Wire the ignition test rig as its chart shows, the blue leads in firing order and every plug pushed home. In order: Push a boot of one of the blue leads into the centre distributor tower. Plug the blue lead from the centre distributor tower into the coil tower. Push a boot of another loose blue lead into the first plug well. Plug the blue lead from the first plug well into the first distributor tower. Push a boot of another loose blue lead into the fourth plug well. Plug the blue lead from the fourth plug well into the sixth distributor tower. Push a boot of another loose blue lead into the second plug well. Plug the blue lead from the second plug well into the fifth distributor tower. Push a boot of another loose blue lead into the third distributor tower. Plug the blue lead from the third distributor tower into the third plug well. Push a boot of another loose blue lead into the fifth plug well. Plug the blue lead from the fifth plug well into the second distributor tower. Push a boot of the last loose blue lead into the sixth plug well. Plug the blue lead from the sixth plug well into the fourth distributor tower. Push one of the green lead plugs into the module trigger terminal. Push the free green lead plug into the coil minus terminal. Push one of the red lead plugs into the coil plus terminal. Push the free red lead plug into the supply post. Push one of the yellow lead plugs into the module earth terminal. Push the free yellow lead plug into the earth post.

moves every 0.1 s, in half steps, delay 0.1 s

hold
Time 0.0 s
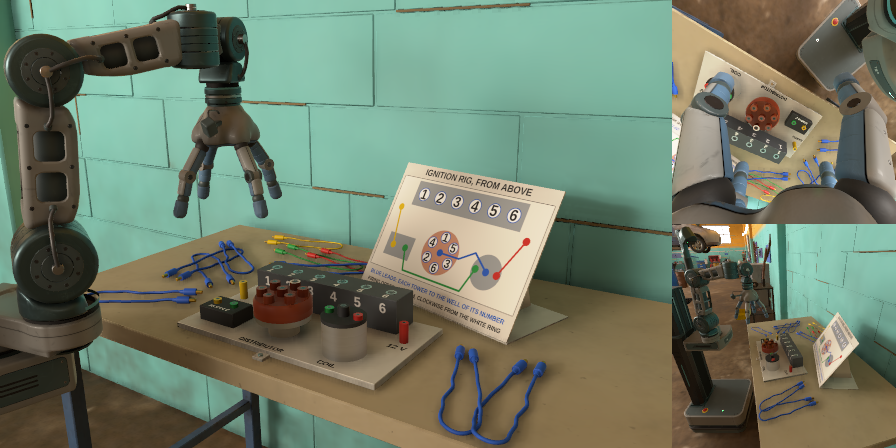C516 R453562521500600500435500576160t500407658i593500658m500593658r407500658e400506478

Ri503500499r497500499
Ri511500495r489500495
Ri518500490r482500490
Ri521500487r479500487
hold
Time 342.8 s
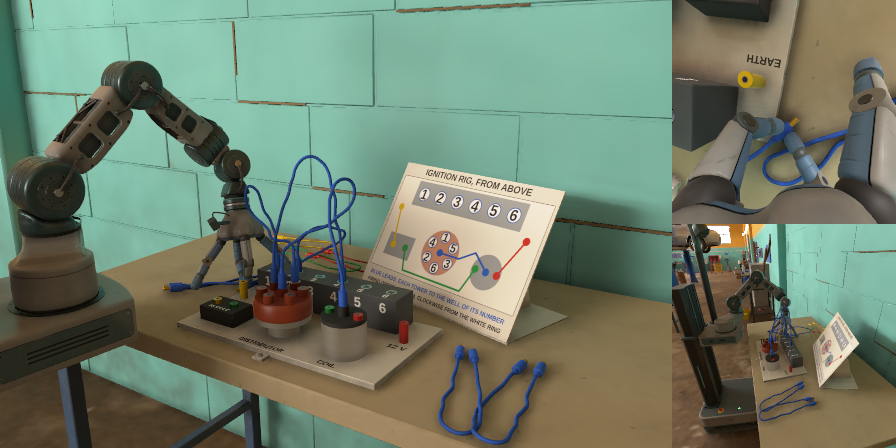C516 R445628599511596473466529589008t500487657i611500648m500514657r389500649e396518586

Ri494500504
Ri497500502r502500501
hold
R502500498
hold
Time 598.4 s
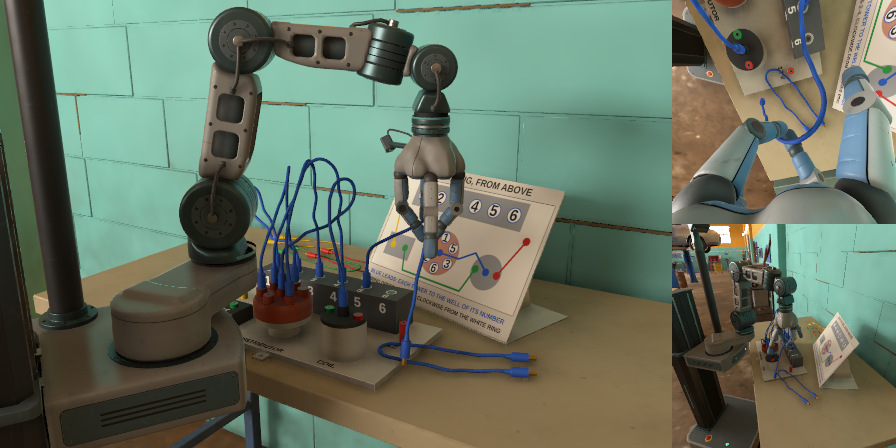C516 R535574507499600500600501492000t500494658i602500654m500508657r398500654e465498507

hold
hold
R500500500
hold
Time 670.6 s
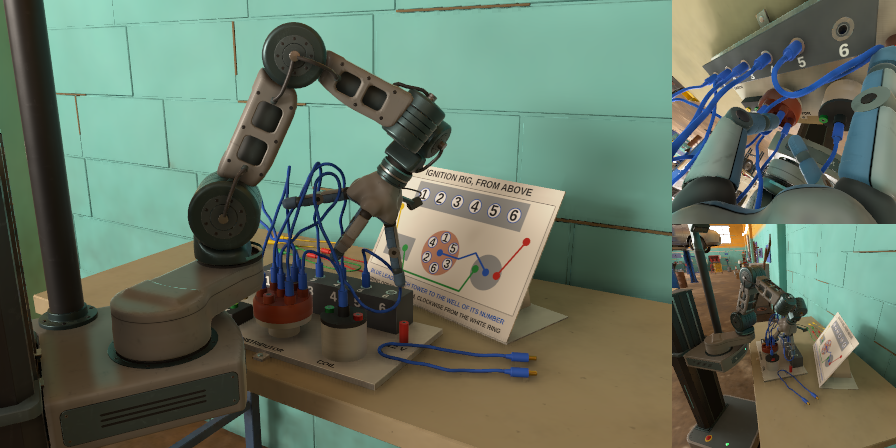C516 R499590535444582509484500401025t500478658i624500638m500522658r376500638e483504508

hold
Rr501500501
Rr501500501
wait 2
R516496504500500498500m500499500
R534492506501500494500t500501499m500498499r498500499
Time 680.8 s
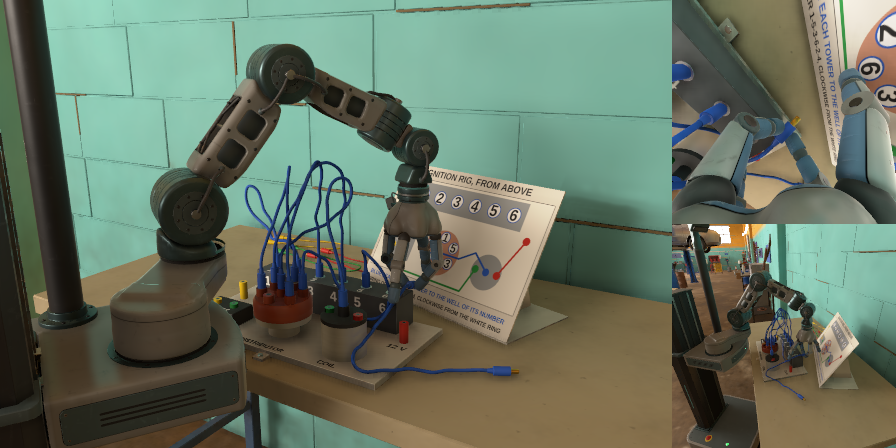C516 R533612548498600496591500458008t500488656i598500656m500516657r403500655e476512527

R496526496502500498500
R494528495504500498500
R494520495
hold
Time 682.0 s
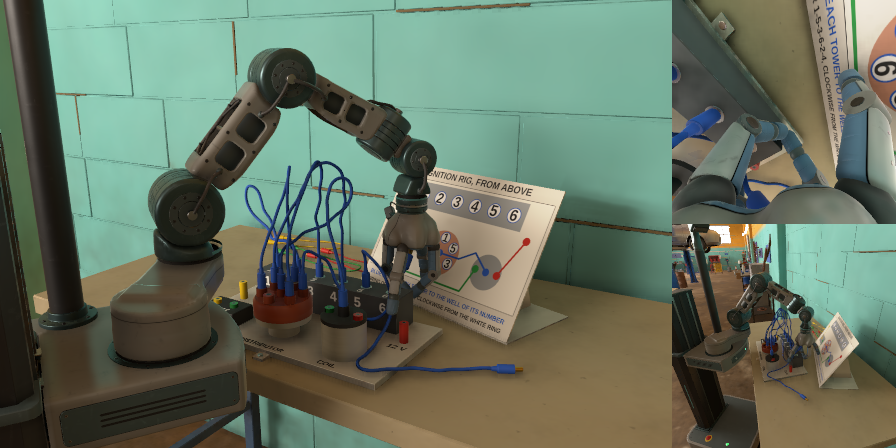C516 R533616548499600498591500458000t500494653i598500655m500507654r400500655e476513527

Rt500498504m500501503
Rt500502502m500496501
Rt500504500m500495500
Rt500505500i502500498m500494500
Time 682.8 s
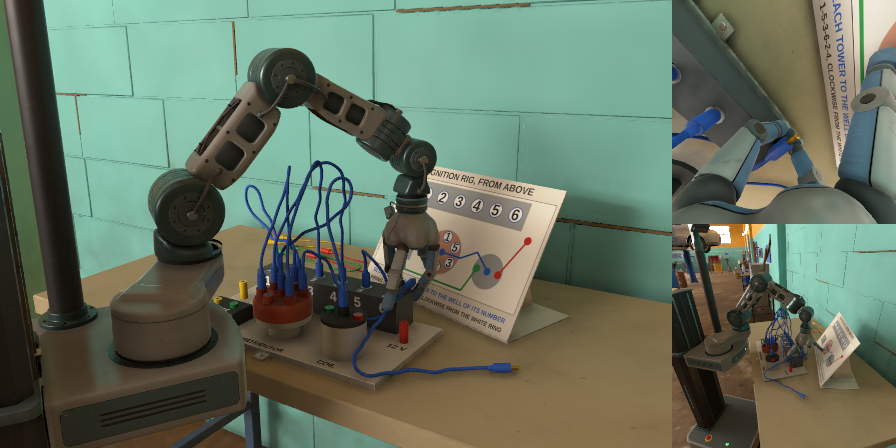C516 R533616548499600498591500458000t500493659i623500639m500509660r376500638e476513527

hold
Rt500504498i499500500m500492496r501500501
Ri497500503r504500503
Ri494500505m500492496r505500504
Rt500502498i496500504m500495497r505500504
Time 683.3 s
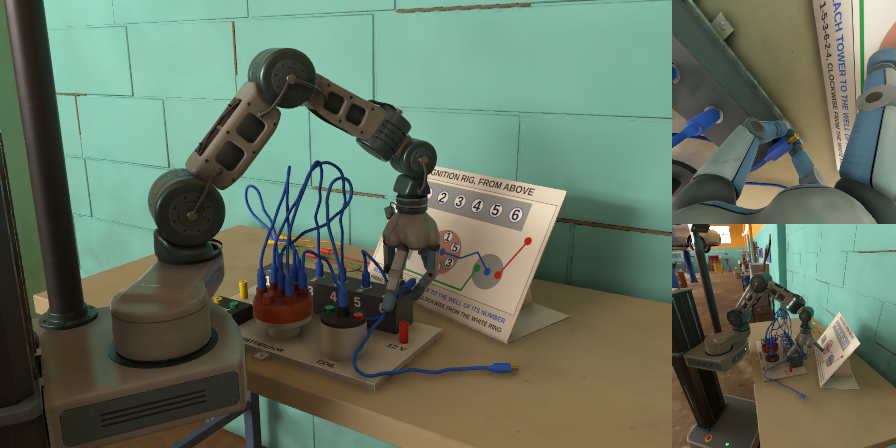C516 R533616548499600498591500458000t500493658i621500641m500508659r379500641e476513527

Rt500509497i497500503m500488495r502500502
Rt500516492i496500503m500477487r503500502
Rt500523487i496500503m500467478r505500504
Rt500523485i494500504m500465475r507500505
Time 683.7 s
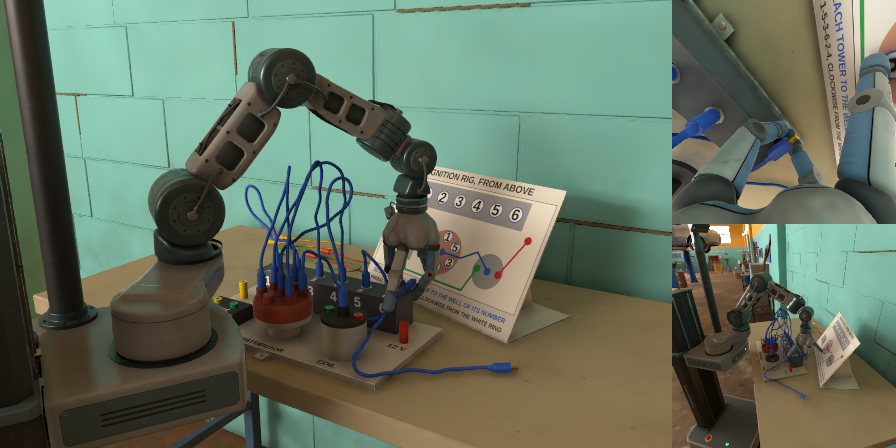C516 R533616548499600498591500458000t500495658i617500644m500508659r382500643e477513527

Ri493500505r507500505
Ri493500505r507500505
Ri493500505r507500505
Ri493500504r507500505
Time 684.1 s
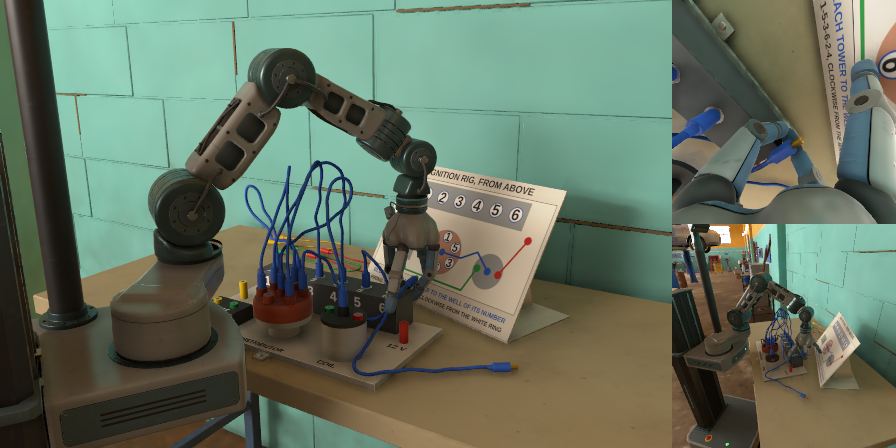C516 R533616548499600498591500458000t500495658i609500650m500508659r390500649e476513527

Rr507500504
Ri496500502r507500504
Ri495500502r507500504
Ri495500503r508500504
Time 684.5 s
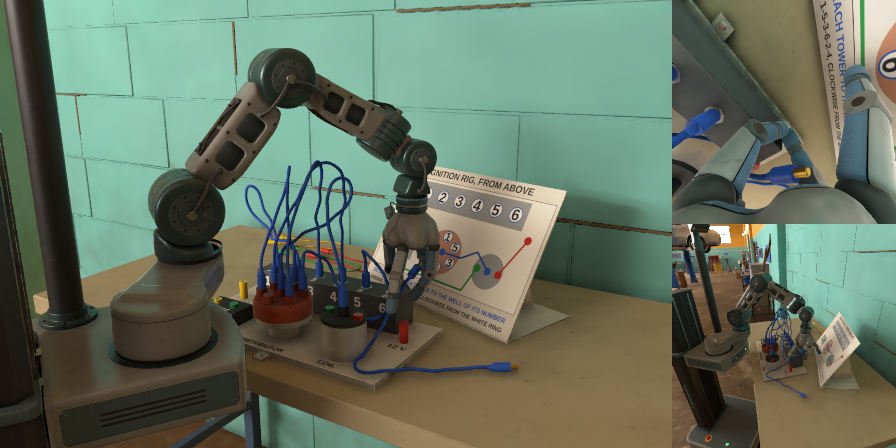C516 R533616548499600498591500458000t500495658i603500653m500508659r395500652e476513527

Ri495500502
Ri496500502
hold
Rr504500502
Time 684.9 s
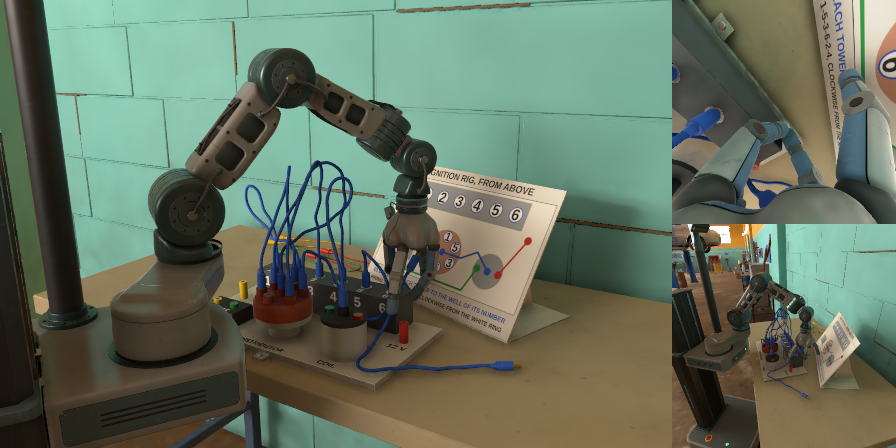C516 R533616548499600498591500458000t500495658i598500656m500508659r399500654e476513527

hold
hold
hold
hold
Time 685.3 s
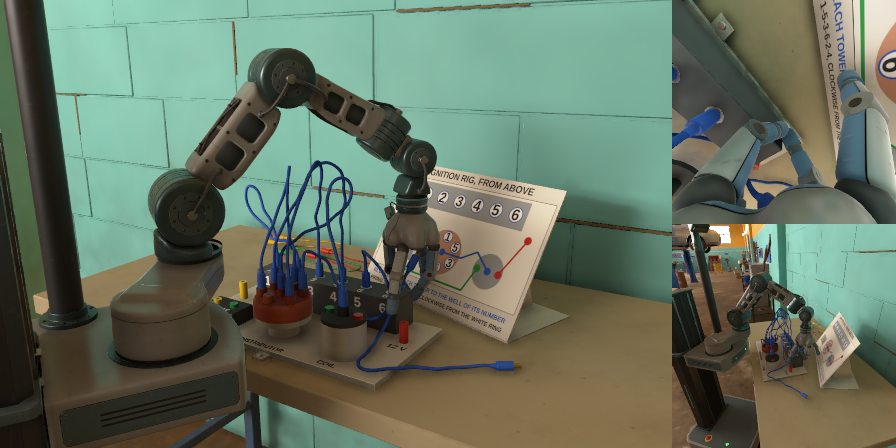C516 R533616548499600498591500458000t500495658i597500656m500508659r400500654e476513527

hold
hold
hold
hold
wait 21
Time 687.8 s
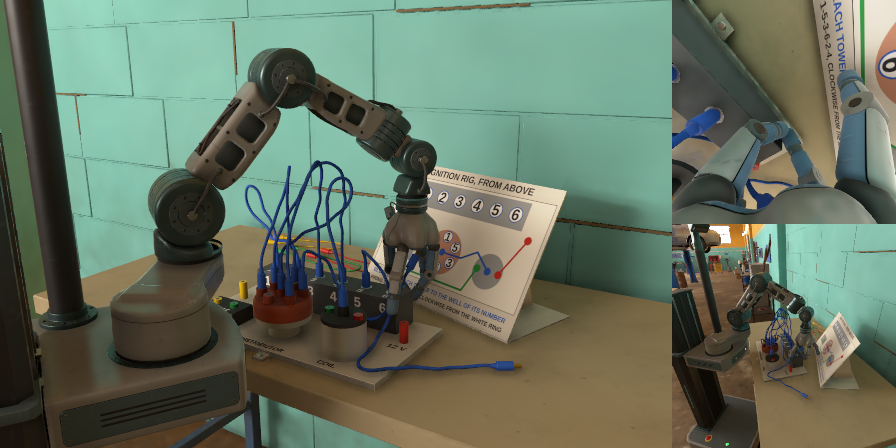C516 R533616548499600498591500458000t500495658i597500656m500508659r400500654e476513527

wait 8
R500498500
R500488498
R498478498502500500500
R498482498
hold
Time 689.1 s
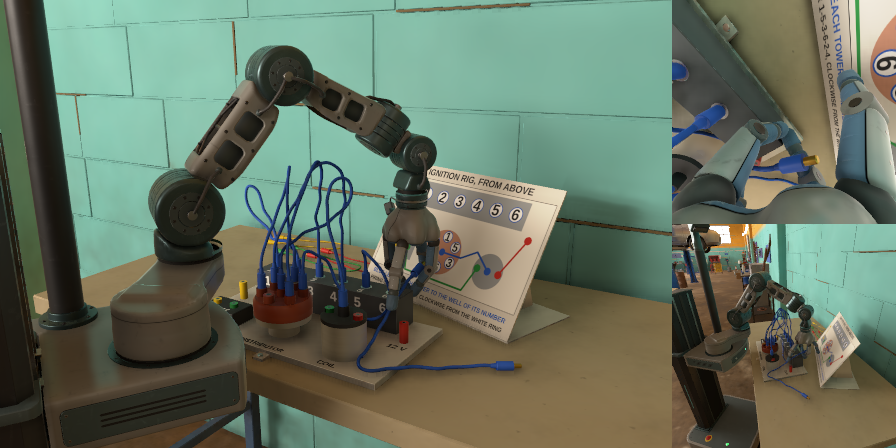C516 R533613547499600499591500458000t500495658i597500656m500508659r401500655e476512526

Rt500521486m500467477
R500500500t500519489i499500500m500471481r503500501
R500494500t500513493i496500501m500479488r505500502
R500490500t500512494i498500501m500481489r504500502
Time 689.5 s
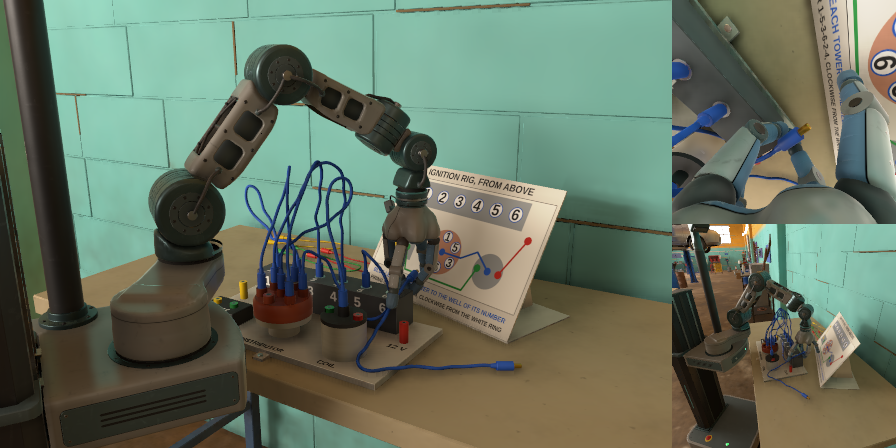C516 R533612547499600499591500458000t500495658i596500656m500508660r402500655e475511526

R500486500502500498500i500500501r502500501
R500486500t500512493i502500500
R500490500t500507495i507500497m500486491r494500497
Rt500495498i518500490m500500496r485500492
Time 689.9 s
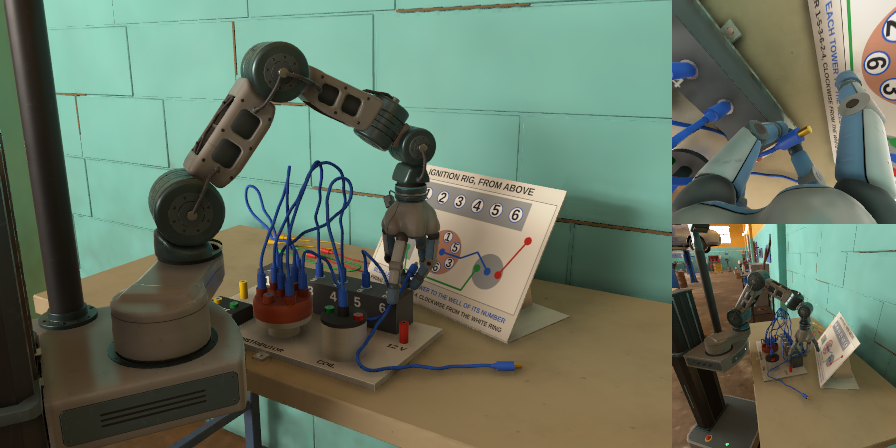C516 R532610547500600500591500458000t500495659i597500657m500508660r404500656e474510525

Rt500486499i518500489m500513499r476500485
Rt500486501i521500485m500514499r481500488
Rt500488500i514500488r486500490
Ri510500492r491500493
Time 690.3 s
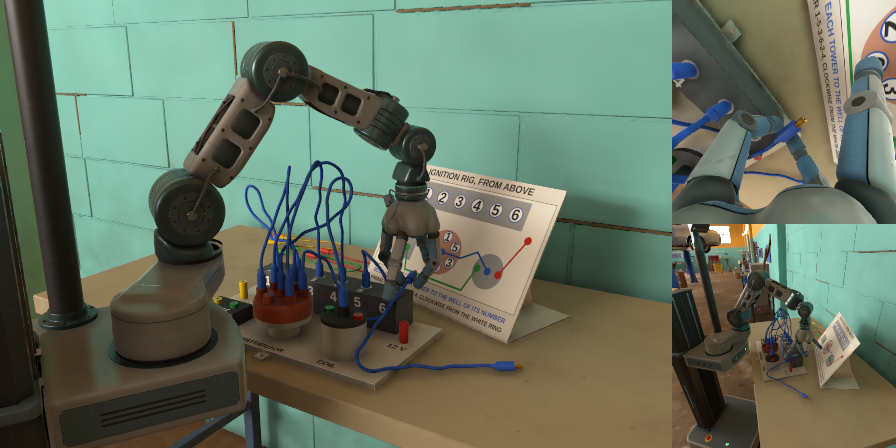C516 R533610547500600500591500458020t500481658i619500642m500520658r381500643e474510525

hold
hold
hold
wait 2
R502504502498498500500
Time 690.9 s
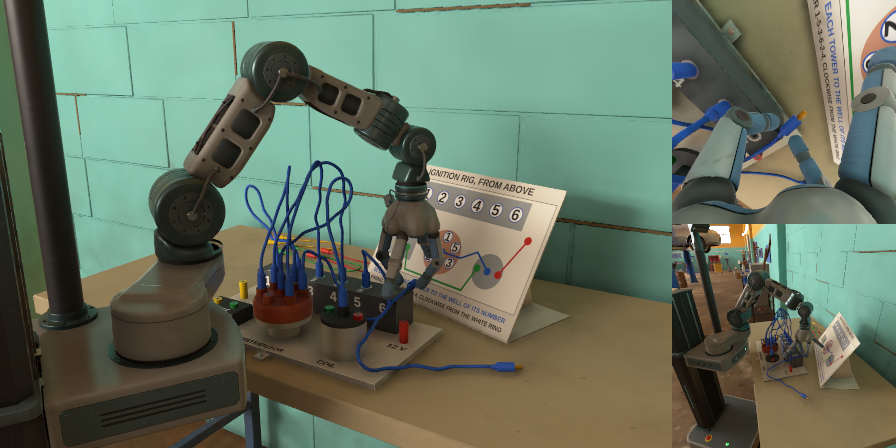C516 R533610547500600500591500458025t500478657i624500638m500522658r376500638e474510525

R505508507498498502500
R507510511496500502500
R505508511496500502500
R501504506
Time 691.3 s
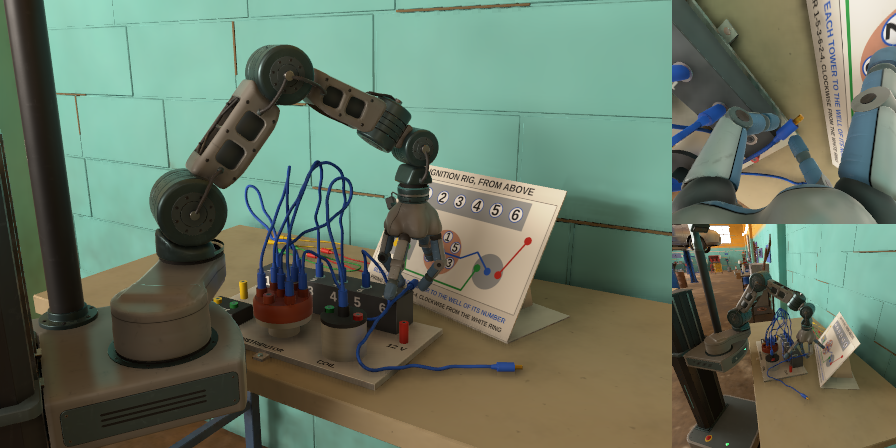C516 R534612549499600497591500459025t500478657i624500638m500522658r376500638e476512527

hold
hold
Rt500504500m500494499
hold
Rt500504500m500495500
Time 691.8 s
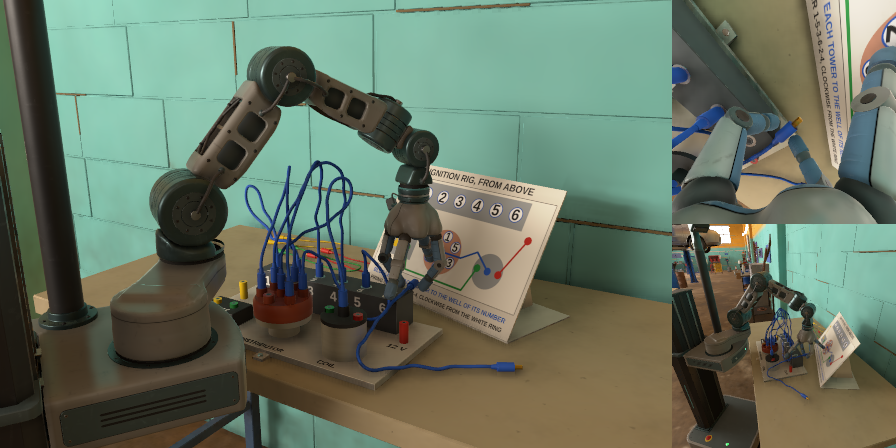C516 R534612549499600497591500459021t500480657i624500638m500520657r376500638e476512527

Rt500505500m500496500
Rm500496500
Rt500502500m500498500
Rt500502498m500494497
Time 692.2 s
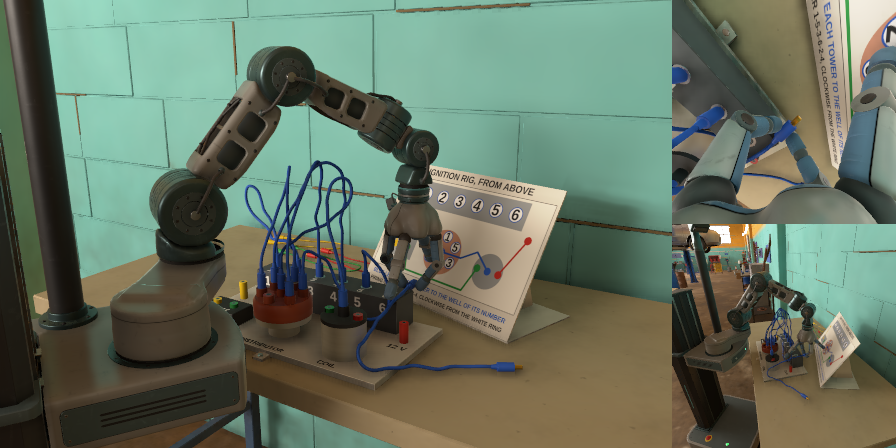C516 R534612549499600497591500459014t500484658i624500638m500517658r376500638e476512527

Rt500505496i497500503m500489494r503500503
Rt500508496i493500506m500485492r507500506
Rt500508496i493500506m500487493r507500506
R500496500i493500506r507500506
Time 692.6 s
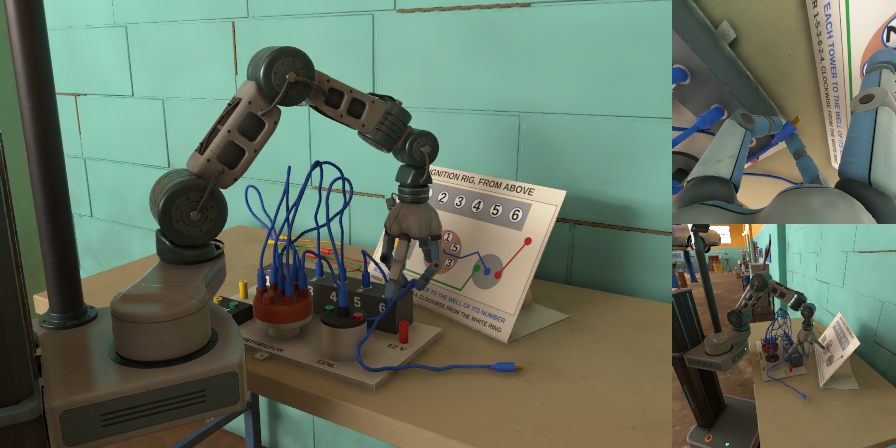C516 R534612549499600497591500459011t500485656i620500642m500515657r380500642e476512527

R500490500i493500505r507500505
R502484498i493500505m500487493r507500505
R502480498i493500505r507500505
R500484500i493500505r507500505
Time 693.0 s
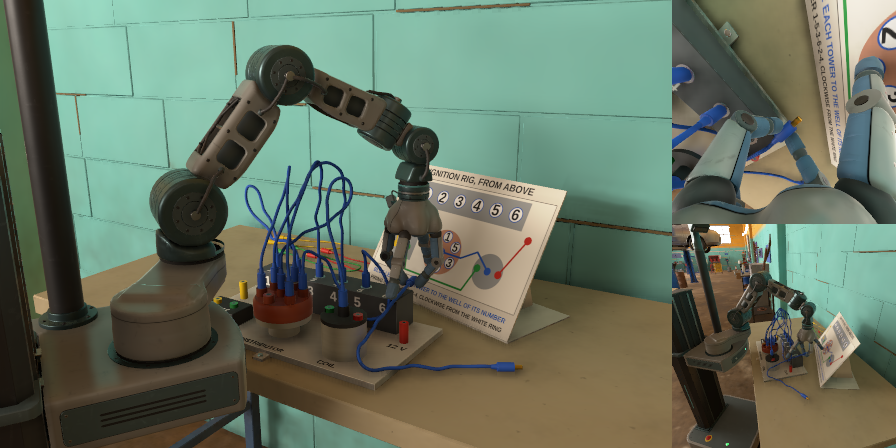C516 R534609549499600497591500459011t500485656i612500648m500515657r388500648e475511527

Rt500506497i493500504r507500505
Ri496500502r504500502
Ri499500501r499500500
Ri497500502r496500498
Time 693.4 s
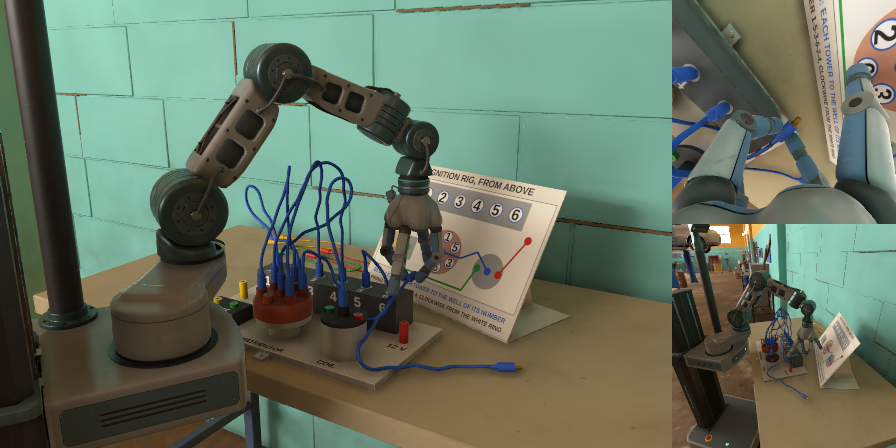C516 R534608549499600497591500459011t500485656i605500652m500515657r394500652e475511527

hold
Ri500500499
R505496494500504500500t500511494i502500498m500479488r498500498
R513488487500510500500t500516491i501500499m500472482
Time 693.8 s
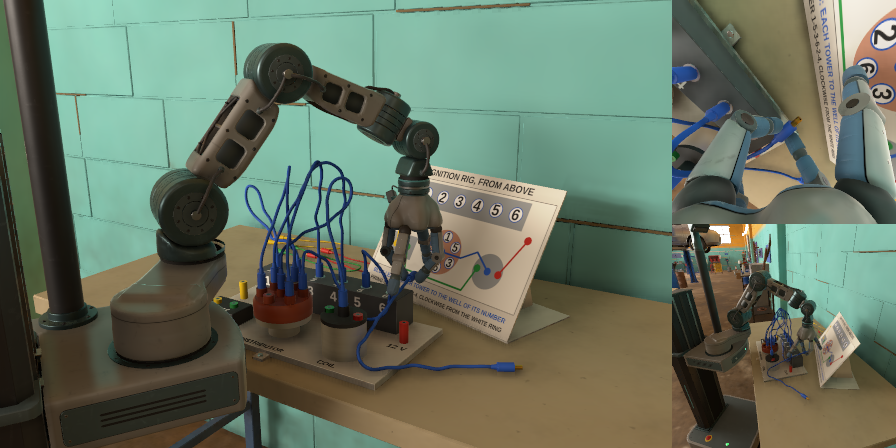C516 R534608549499600497591500459011t500485656i603500654m500515657r391500650e475511527

R523478472502526500500t500516491i496500502m500472481r499500499
R529474455502548498500i494500503
R528476441502568498500r501500500
R523484434500582498500i496500502r504500502
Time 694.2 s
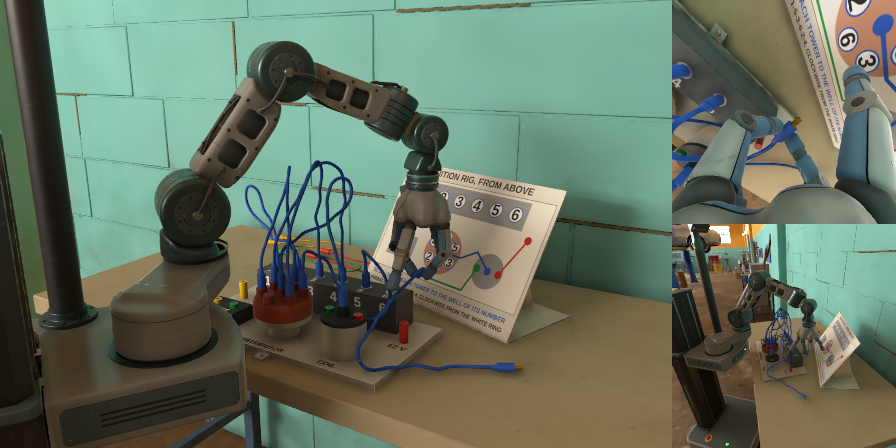C516 R539603542499600498577500436009t500486656i601500654m500514657r390500649e477509522

R513492435500590498500i497500501r506500504
R504498438500592498500r507500504
R492502445500592500500
R479506454500592502500
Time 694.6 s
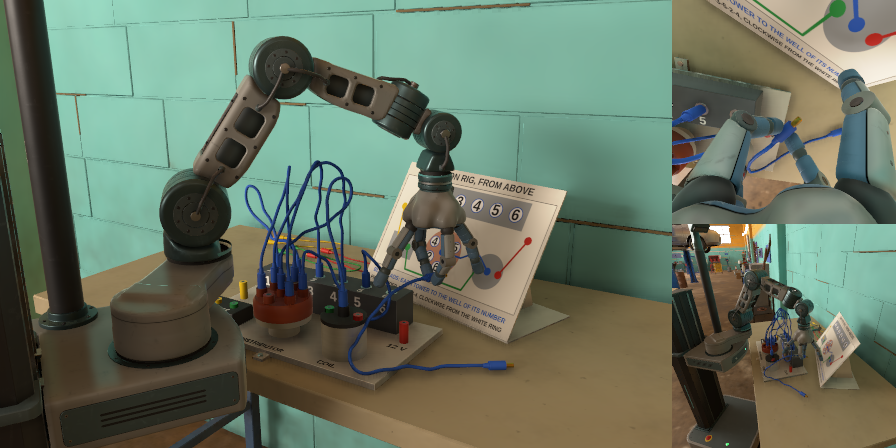C516 R541602529499600500522500402009t500486656i597500656m500514657r396500653e476508516

R468512462500590504500r503500501
R461522466500588504500m500472481r503500501e477500488
R466534474500568502500r504500502
R477542488500538502500
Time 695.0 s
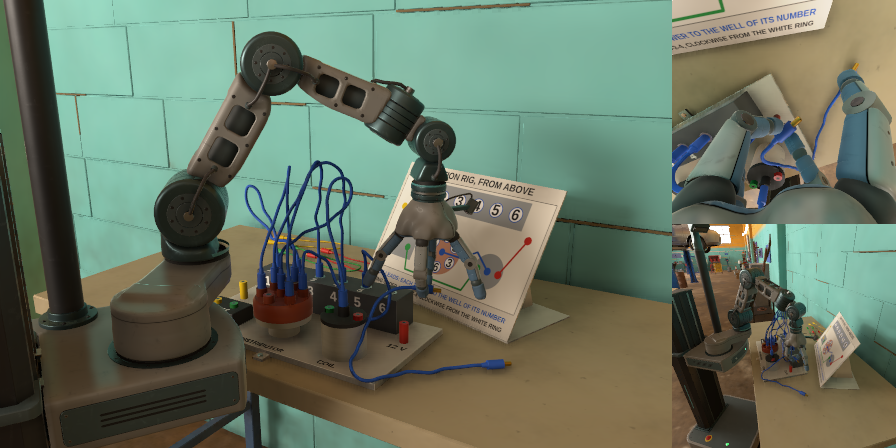C516 R534606521497600501458500409009t500486656i597500656m500514657r400500655e472507513

R490544497500516502500
R494540499
R494526499
R498512500
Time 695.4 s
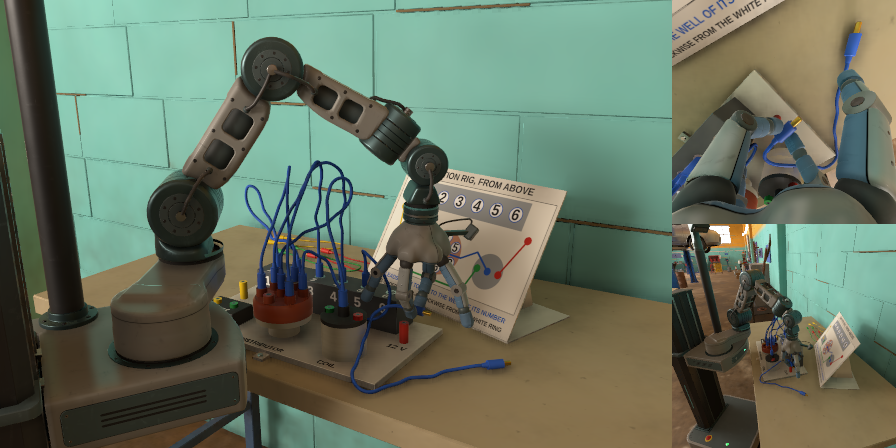C516 R532614520496600502448499415009t500486656i597500656m500514657r402500656e475509514

hold
hold
hold
hold
R500508500500500498500
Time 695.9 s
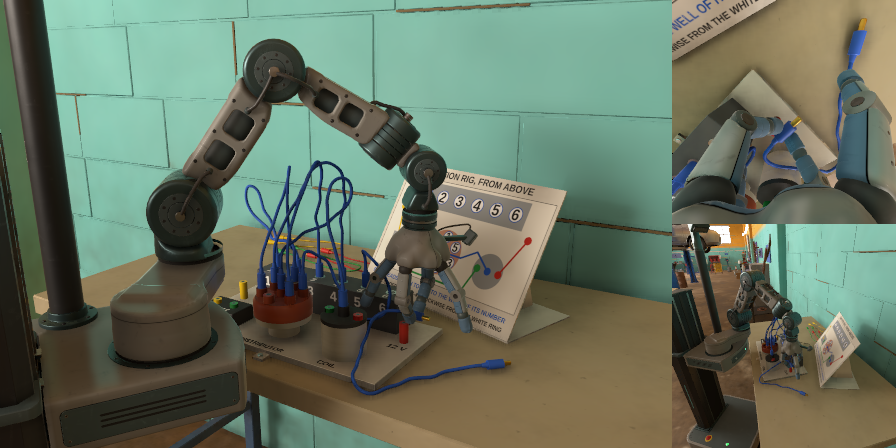C516 R532615520496600502448499415009t500486656i597500656m500514657r402500656e475509514

R500516498
R502518496
R504516496
R502516498
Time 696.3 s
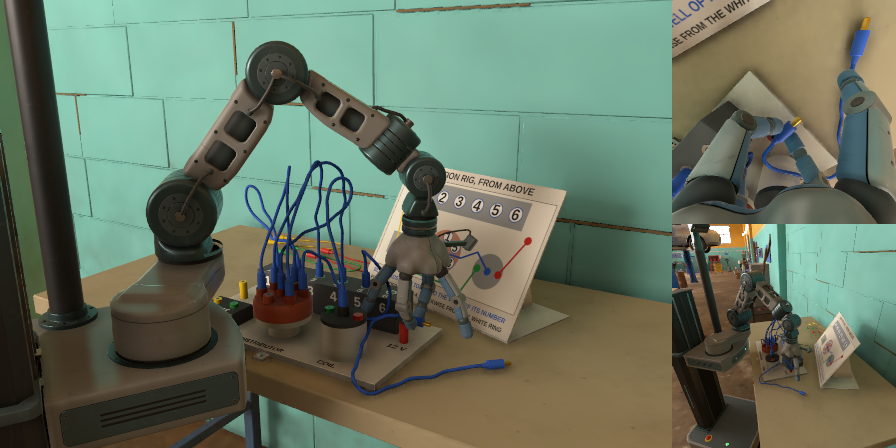C516 R532619519497600502448500415009t500486656i597500656m500514657r403500656e477510513

R500516500
R498516502
R496518504
R496512504t500517490m500473482
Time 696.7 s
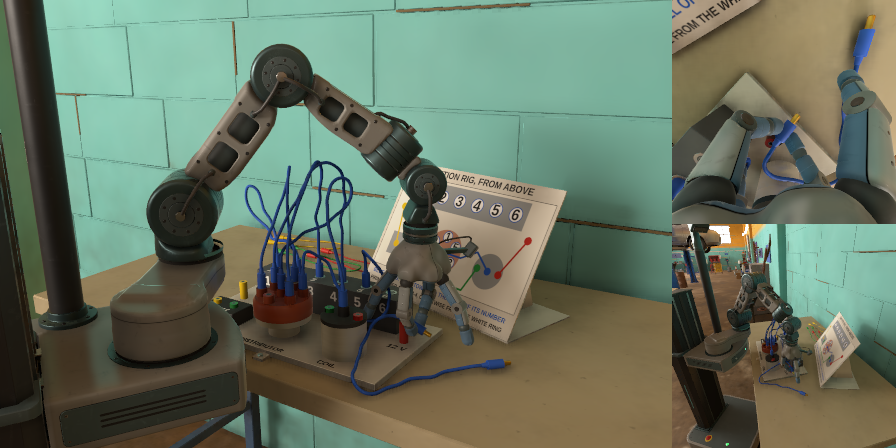C516 R533621519497600502448500415009t500486656i597500656m500514656r402500656e478511513

hold
hold
hold
R498504504
R499506508
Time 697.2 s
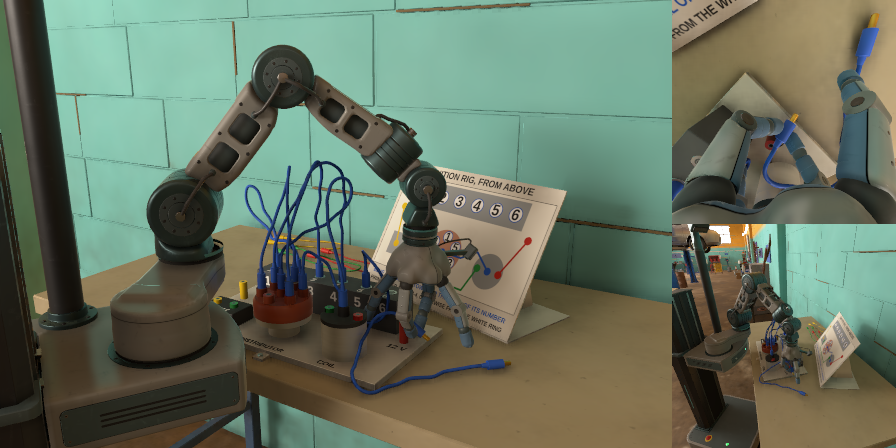C516 R532622519497600502448500415009t500486655i597500656m500514656r402500656e478511514

R499510508
R497514506
hold
hold
